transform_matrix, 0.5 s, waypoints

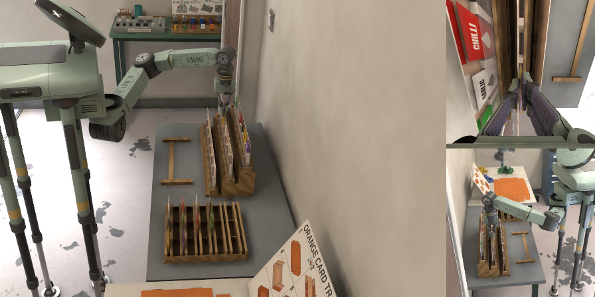R 712 106 184, 0 0 -100, -99 17 0, 4. Base. Camera 221 -1566 1108, 24 81 -54, 97 -26 4
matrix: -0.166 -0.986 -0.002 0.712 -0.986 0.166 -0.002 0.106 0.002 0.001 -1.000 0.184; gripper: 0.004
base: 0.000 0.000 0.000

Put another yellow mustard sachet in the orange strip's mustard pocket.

matrix: -0.166 -0.986 -0.002 0.712 -0.986 0.166 -0.003 0.106 0.003 0.001 -1.000 0.184; gripper: 0.014
